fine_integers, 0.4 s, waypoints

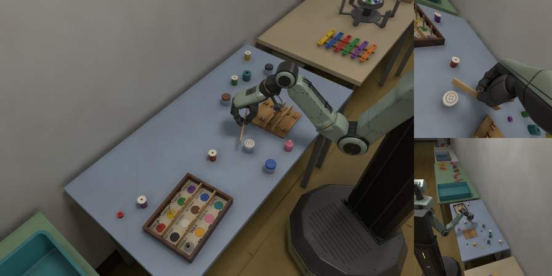R 457 -366 101, 1 -1 -100, 79 -62 1, 0, tips 19 47 148, 31 64 150, 8 65 150, -13 51 68. Base. Camera 916 355 1025, -25 -59 -77, -90 43 -4
45707,-36553,10070,28154,13654,65,0,1901,4690,14834,3101,6442,14972,770,6474,14972,-1337,5132,6760,0,0,0

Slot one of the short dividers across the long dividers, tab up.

57923,-28547,11359,25040,18577,283,0,2125,6521,14165,2874,5484,14588,710,5603,14472,-1333,5050,6801,1,0,5
